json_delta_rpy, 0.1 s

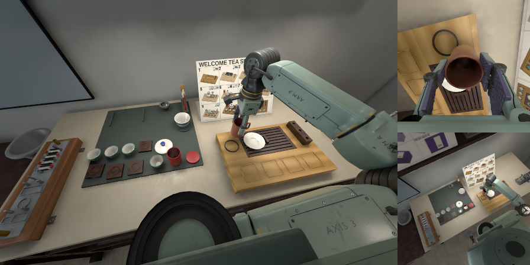R 568 -253 127, 0 1 -100, 98 -21 -1, 55. Base. Head -11 50. Camera 232 -15 529, 63 -12 -77, -19 -98 0

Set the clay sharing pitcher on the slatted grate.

{"arm": {"position": {"x": -4.2, "y": -21.9, "z": 1.2}, "grip": 0.41}}
